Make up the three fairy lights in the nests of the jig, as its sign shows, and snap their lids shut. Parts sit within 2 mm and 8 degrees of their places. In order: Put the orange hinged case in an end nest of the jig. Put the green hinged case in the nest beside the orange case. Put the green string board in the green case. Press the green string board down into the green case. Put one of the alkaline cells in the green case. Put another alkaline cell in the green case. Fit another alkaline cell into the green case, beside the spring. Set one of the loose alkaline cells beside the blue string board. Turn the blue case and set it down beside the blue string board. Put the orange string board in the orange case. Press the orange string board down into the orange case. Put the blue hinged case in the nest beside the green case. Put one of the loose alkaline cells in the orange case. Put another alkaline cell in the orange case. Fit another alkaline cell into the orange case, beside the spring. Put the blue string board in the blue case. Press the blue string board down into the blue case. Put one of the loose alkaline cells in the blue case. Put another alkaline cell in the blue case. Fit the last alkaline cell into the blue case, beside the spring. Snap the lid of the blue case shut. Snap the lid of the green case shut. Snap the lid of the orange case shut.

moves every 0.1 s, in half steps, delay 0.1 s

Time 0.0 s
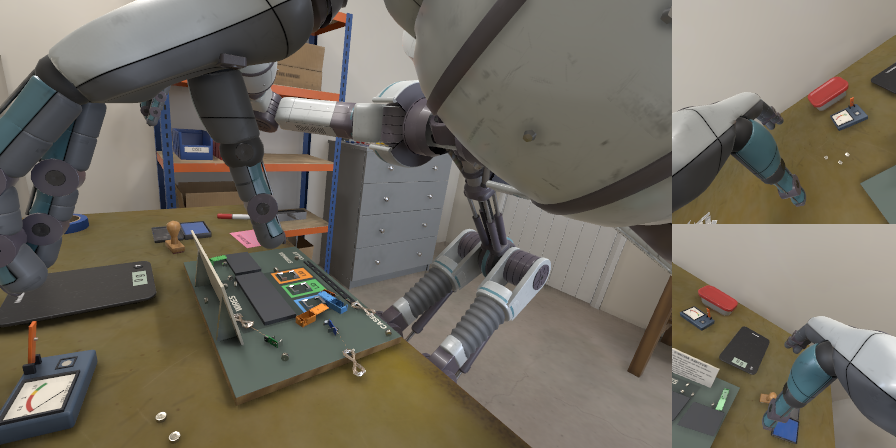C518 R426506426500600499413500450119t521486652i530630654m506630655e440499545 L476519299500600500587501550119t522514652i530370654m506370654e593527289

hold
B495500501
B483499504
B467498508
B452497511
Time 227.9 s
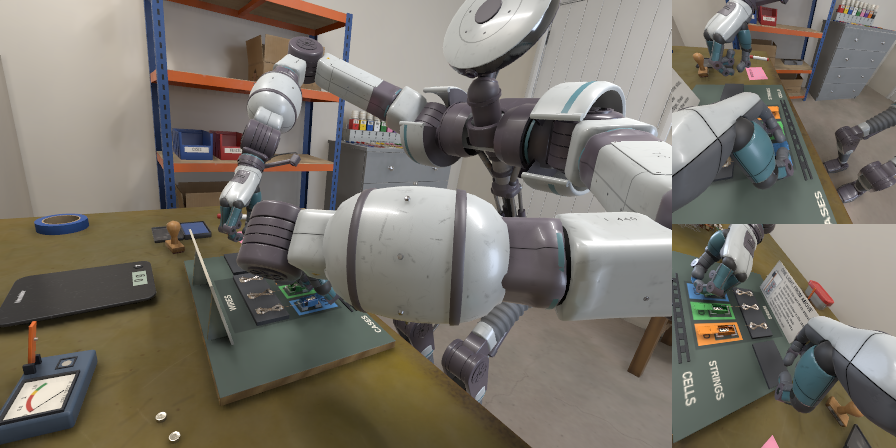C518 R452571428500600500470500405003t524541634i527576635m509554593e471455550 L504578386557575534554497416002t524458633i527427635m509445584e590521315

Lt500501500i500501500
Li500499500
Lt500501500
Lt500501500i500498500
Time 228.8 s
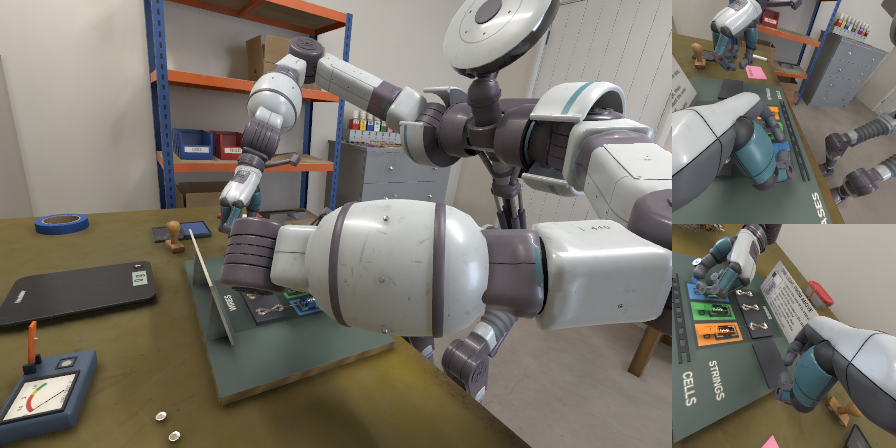C518 R452571428500600500470500405003t524541634i527576635m509554593e471455550 L503578386561571535554496416009t524463633i526421635m509446588e588522316

Lm500500503
Lm500500502
hold
hold
L509494505496500507500
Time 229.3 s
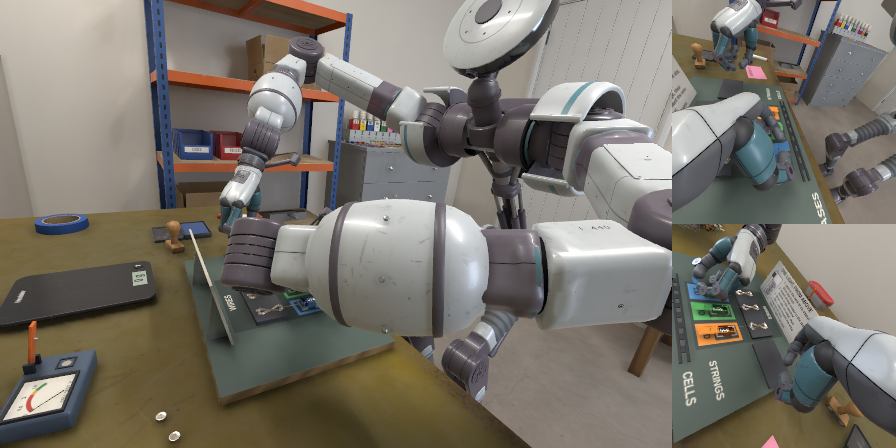C518 R452571428500600500470500405003t524541634i527576635m509554593e471455550 L503578386561571535554496416010t524464633i526420635m509446592e588522316

L517488510491500515500t500498500i500502500
L524484515488500523500t500495500i500505500
L526486516486500527500
L519498512484500530500i501505500e544478482
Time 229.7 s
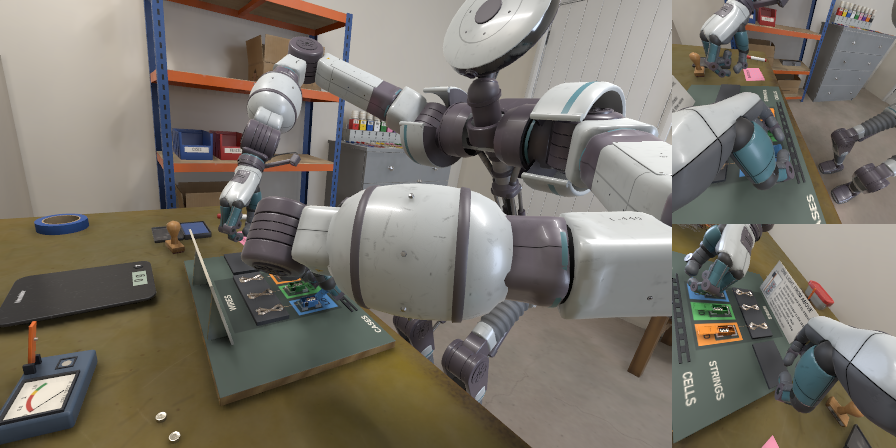C518 R452571428500600500470500405003t524541634i527576635m509554593e471455550 L507576388550581529554497416005t524460633i526424635m509446592e596519313

L510510506482500529500t500498500i501505500e540478485
L503512502483500527500t500498500i501505500
L498506499486500527500t500497500i500505500
L490490494484500530500t500496500i500505500
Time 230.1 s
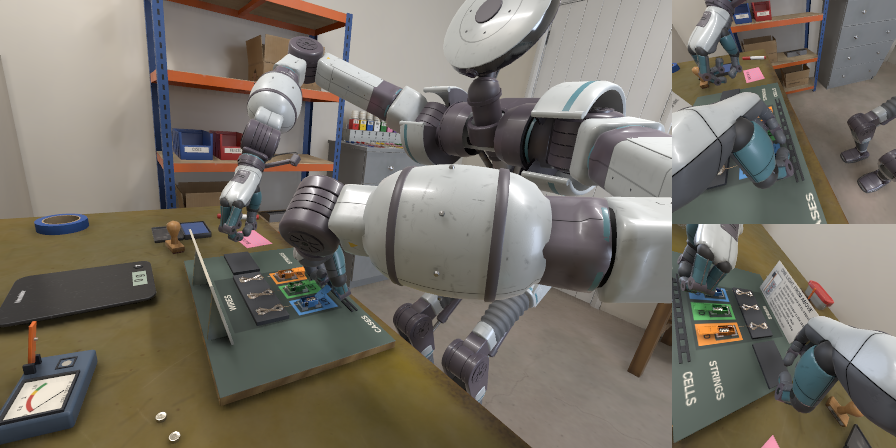C518 R452571428500600500470500405003t524541634i527576635m509554593e471455550 L507578389533593519554498416000t524458634i527430635m509446592e602516310

L483480490481498535500t500499500i500505500
L476474485478500540500t500499499i500501499e531468488
L474478484478500540500t501494497i501505497m500500497
L471486482481500531500t501488495i502509495m500501496
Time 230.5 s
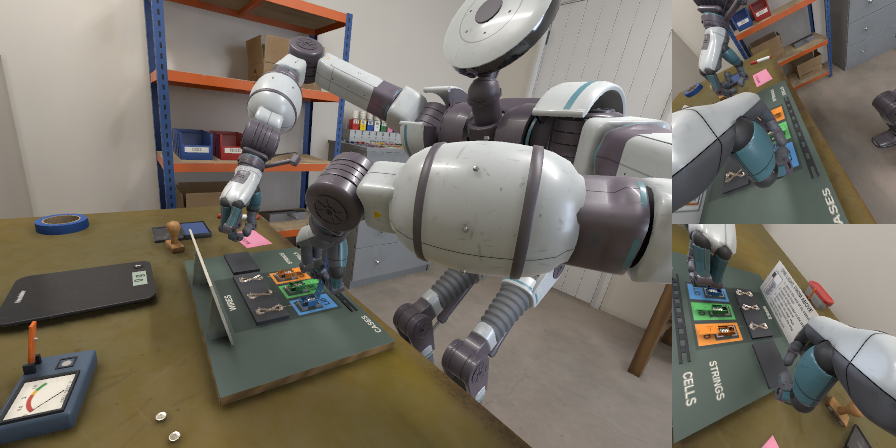C518 R452571428500600500470500405003t524541634i527576635m509554593e471455550 L502574385508600504555499417000t524455633i528434634m509446592e608510308

L469498481490500517500t501487494i502512494
L468510480496500507500t501490496i502509496m500500496
L469520481t501495498i500504498m500500496
L477526488t500499500i497499501m500500496
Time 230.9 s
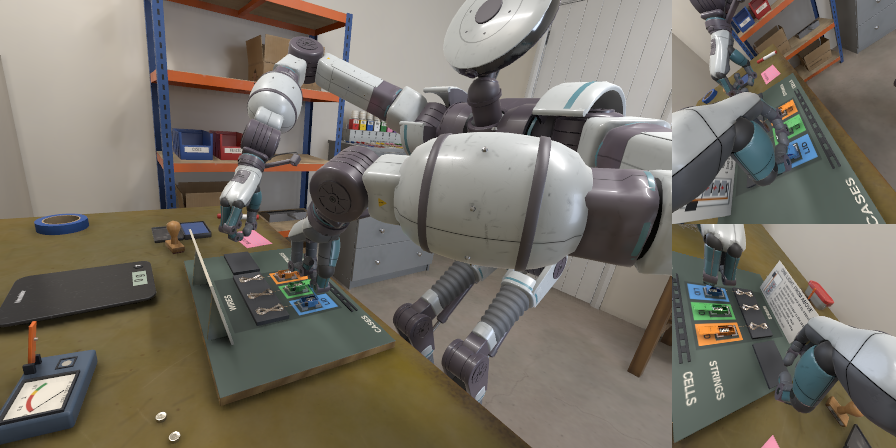C518 R452571428500600500470500405003t524541634i527576635m509554593e471455550 L495575381500600499555500417000t524451632i532438633m509446586e607511308

L486526492t500501500i497498501m500500496
L495524497m500500497
L499520497499498502500m500499498e503502499
L500518500t500499500m500499501
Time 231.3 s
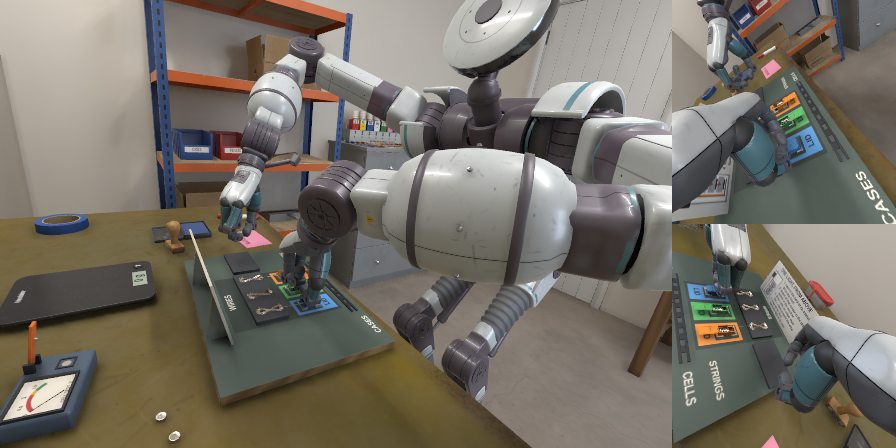C518 R452571428500600500470500405003t524541634i527576635m509554593e471455550 L493580380500600500556500417000t524453632i529436634m509446582e606513309

L501518498500498500500t501494498i501504498m500500502
Lt501489495i501509495m500500501
L501514498t502487494i502511495m500499498
Lm500499497
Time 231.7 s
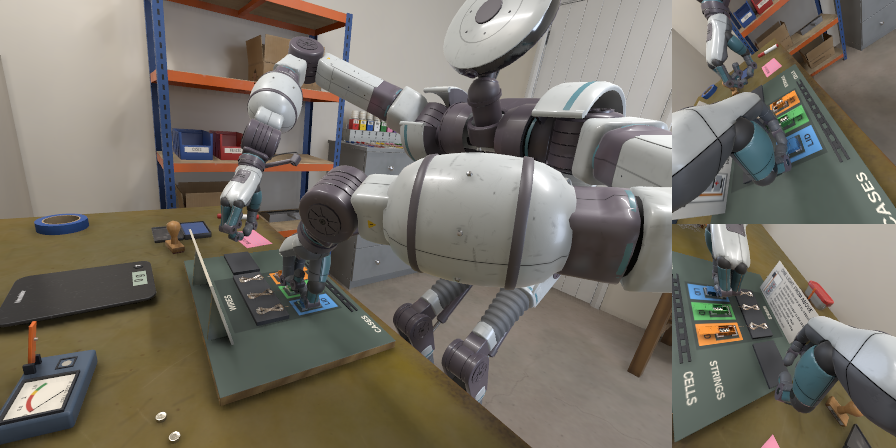C518 R452571428500600500470500405003t524541634i527576635m509554593e471455550 L493580380500600500556500417000t523451631i528437633m509445583e606514309

Lm500500497
L501510498i502510495m500500498
L501496498t502494497i501504498m500500501
L502478504t501504501i499492501m500500503
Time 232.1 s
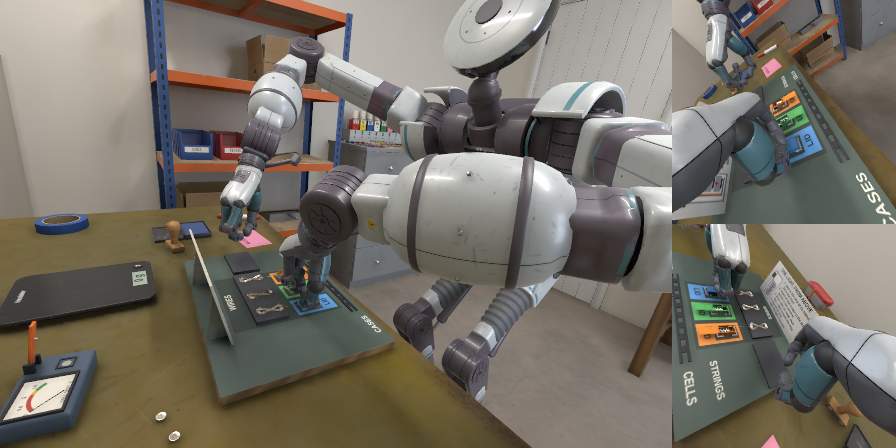C518 R452571428500600500470500405003t524541634i527576635m509554593e471455550 L493580380500600500556500417000t523451632i528437633m509445580e606513309

L504466528501502498500t501512502i498484502m500501511
L508464556i498485502m500502510e479480504
L514476581502504497500t500509501m499500508e468482506
L514486588502504497500
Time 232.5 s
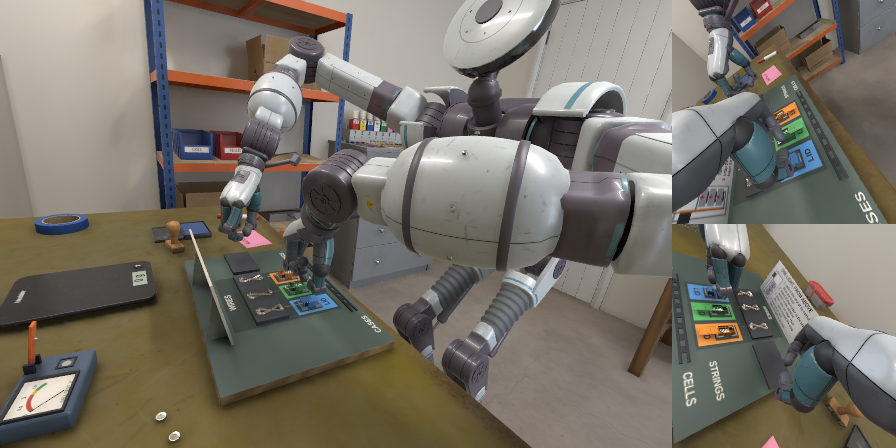C518 R452571428500600500470500405003t524541634i527576635m509554593e471455550 L495574390501600500555500417008t524462634i526421636m509446591e602510309

L510504567502502497500
L505518534m500500501
L503518511
L502508501
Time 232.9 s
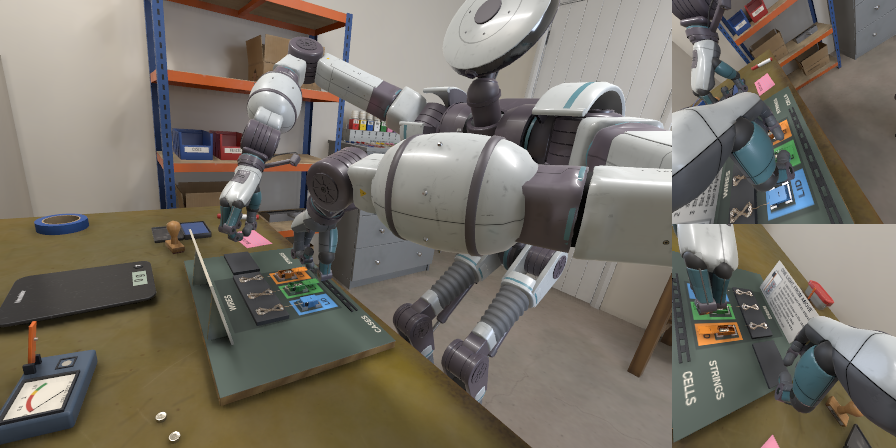C518 R452571428500600500470500405003t524541634i527576635m509554593e471455550 L496576399503600501555500416010t524464634i526420636m508446593e598511311

hold
hold
L500512500
L498522499
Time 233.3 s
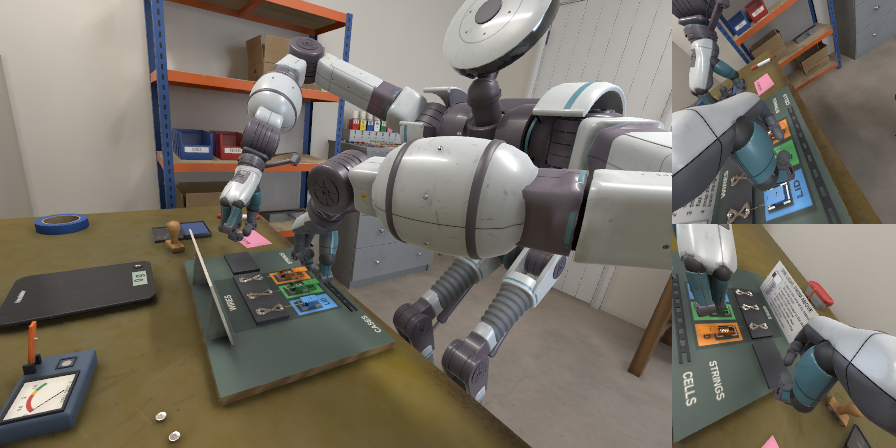C518 R452571428500600500470500405003t524541634i527576635m509554593e471455550 L496577399502600501555500416010t524464634i526420636m508446593e598512311

L498526499
L500520500
L502512501
L500504500
